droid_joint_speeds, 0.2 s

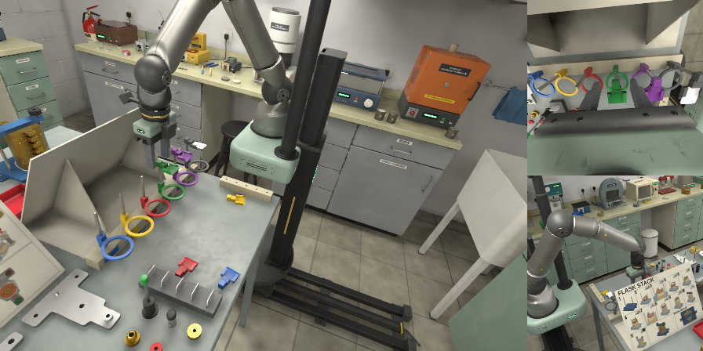R joints -40 31 38 105 -25 53 89, 222 466 158, 3 0 -100, 1 -100 0, 50. Torso joints 569. Base. Camera -189 986 591, 18 -79 -58, -94 -32 14

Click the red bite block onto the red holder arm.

[-0.18, 0.00, 0.14, -0.18, 0.00, 0.22, -0.21, 0.50, 0.000, 0.000, 0.000, 0.00]
